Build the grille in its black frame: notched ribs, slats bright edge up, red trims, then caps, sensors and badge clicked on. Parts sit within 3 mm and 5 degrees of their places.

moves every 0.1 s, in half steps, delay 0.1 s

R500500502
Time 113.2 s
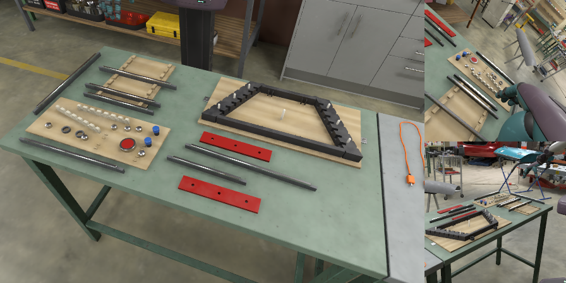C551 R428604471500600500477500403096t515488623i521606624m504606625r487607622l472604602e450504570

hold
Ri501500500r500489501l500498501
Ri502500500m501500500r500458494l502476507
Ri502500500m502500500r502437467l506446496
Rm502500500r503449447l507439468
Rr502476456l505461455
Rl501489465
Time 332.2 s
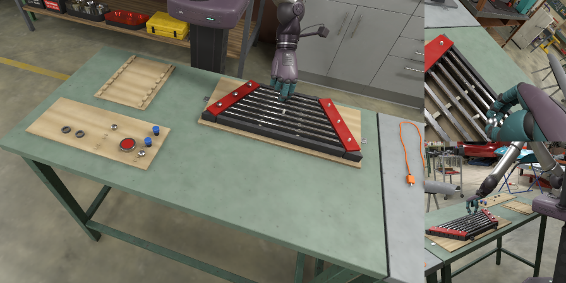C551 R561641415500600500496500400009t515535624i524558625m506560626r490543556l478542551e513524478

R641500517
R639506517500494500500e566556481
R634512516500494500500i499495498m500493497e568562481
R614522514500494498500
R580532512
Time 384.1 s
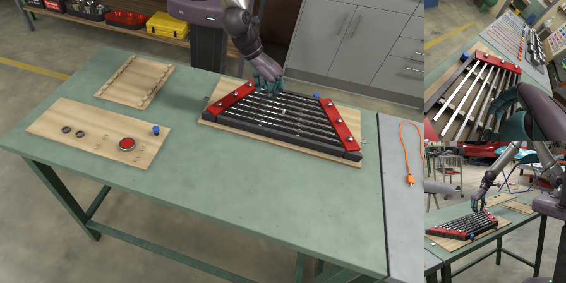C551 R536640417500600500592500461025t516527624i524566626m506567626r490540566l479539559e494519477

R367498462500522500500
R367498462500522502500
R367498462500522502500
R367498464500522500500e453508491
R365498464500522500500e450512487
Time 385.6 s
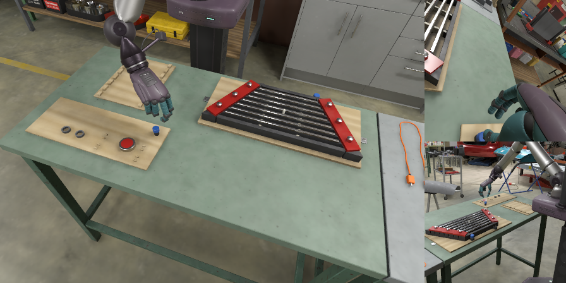C551 R459644392500600500567500426024t516527624i524566626m506567626r490540566l479539559e467531467

R480516498
R494506501
hold
hold
R500514502t499497501i500503500m500503500
R500532504t499495501i500506500m500505500
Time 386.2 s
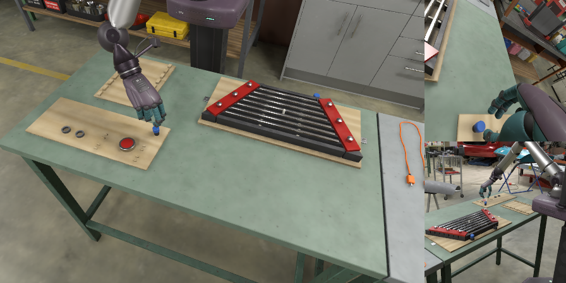C551 R457646391500600500566501425025t515527624i524566626m506567626r490540566l479539559e465533465

R500548504
R498554504498500500500t500497500
R498548502
R498538502
R500522502
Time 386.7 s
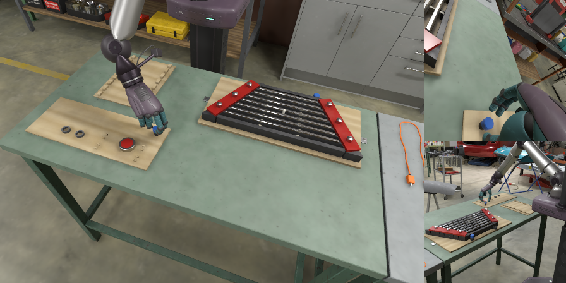C551 R457655391500600500566500425035t515522625i524572626m506572626r490540566l479539559e463538462

hold
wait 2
R500500502
hold
hold
R500498502500500498500t500507500i500494500m500494500
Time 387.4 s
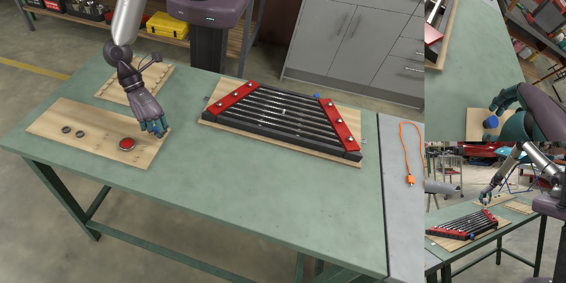C551 R457658391499600500566500425035t515522625i524572626m506572626r490540566l479539559e462539461

hold
Rt500506500i500494500m500494500
Rt500505500i500494500m500494500
Rt500505500i500494500m500494500
Rt500505500i500494500m500494500
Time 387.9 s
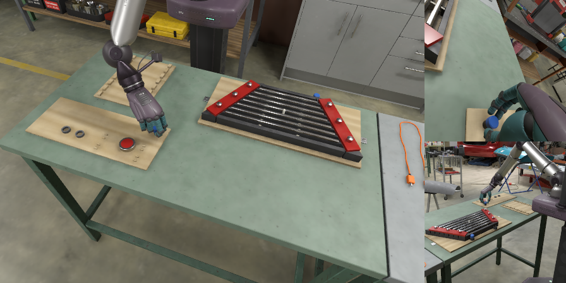C551 R457658391500600500566500425017t515530625i524563626m506562626r490540566l479539559e462539461

Ri500493500
Rt500503499i500498499m500498499
Rt501513496i499495498m500494497r500500499l500500499
Rt502523492i498491496m499490495r500500497l500500497
Rt503528489i497488495m499487494l501500497
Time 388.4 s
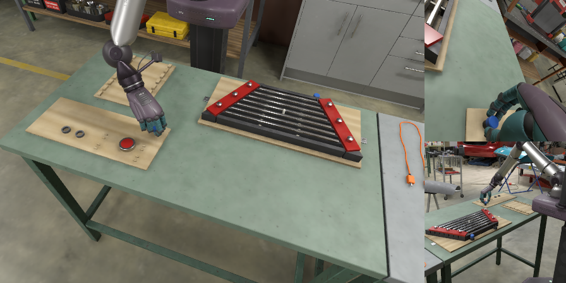C551 R457658391500600500566500425013t515532625i524560626m506560626r490540565l479539558e462539461

R500494502t503526490i497487495r500500497
R500480502m500486494r500500497l501501498
R500460502t502522492i498488496m500488495l500500498
R500430504t502518494i499491497m500490496r500500497l500500498
R509408509500498500500r500500497l500500498
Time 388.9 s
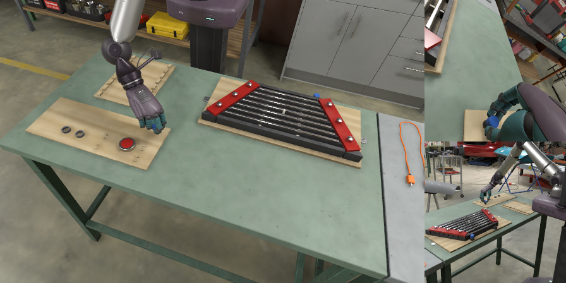C551 R457652391500600500566500425012t515533624i524560625m506560626r491540560l479539554e464536463

R533404525500492500500l500501498
R561416542500486500500r500501498l500501498e536436551
R587440559502478500500e536440551
R602462568502474500500
R610482573502472500500t502520493i498490497m499489495r499501499l500501499
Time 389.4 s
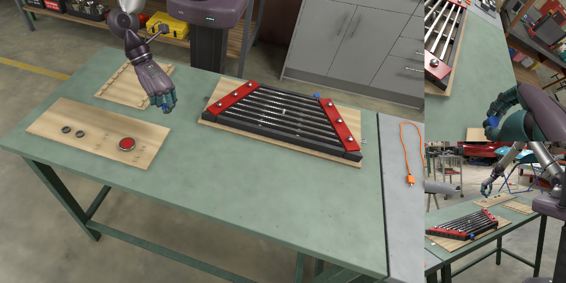C551 R470637400500600500573500432012t515533624i524560625m506560626r491541558l479541552e471523473

R612492575500472500500t502521492
R613496577500472498500t502522492i498489496m500488494
R613496577500472498500t501519493i498490496m500490495r500501499
R613498577500472500500t501518494
R613498577500470500500i498491497r500501499
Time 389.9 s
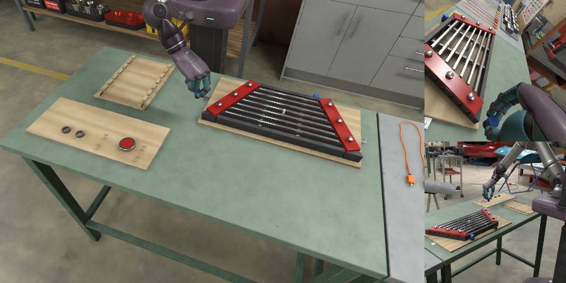C551 R493636415500600500585500448012t515533624i524559625m506560626r490542556l478542551e478516481

R613498577500470500500r500501499
R613498577500470500500
R613498577502472500500
R613498577502472500500e524486522
R613498577500472498500
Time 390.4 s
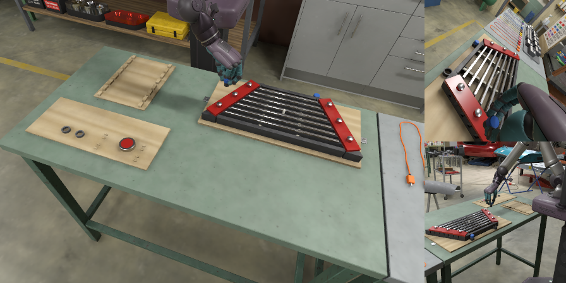C551 R516636430500600500594500467012t515532624i524559625m506560625r490543556l478542551e485512486

R613500577500472498500
R613504577500472500500
R611512575500472500500
R600530568500474500500
R585546559500478498500
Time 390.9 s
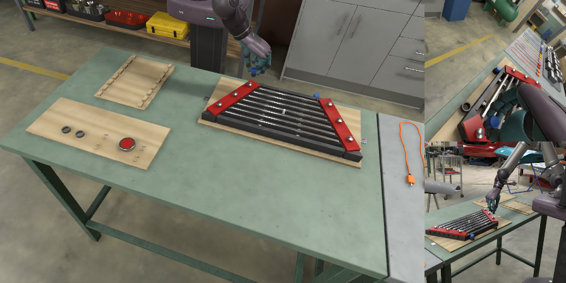C551 R539638445500600500599500486012t515532624i524559625m506560625r490543556l478542551e491512487

R557556542500486498500
R533554525500492498500t502520493
R513536513t502521492i498490496m500489495
R503518506
hold
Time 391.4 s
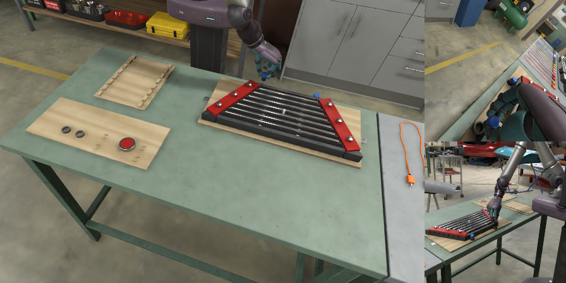C551 R547648451500600500600500493012t515533624i524559625m506560625r490543556l478542551e493517479

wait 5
R498500502
hold
hold
R498498502
hold
hold
R498502502
R498506502
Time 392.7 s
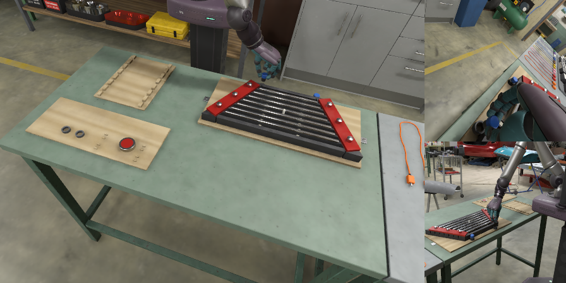C551 R547648451501600500600499493012t515533624i524559625m507560625r490543556l478542551e492518478

R498510502
R498512504
R498512504
R498514504
R498514504500498502500
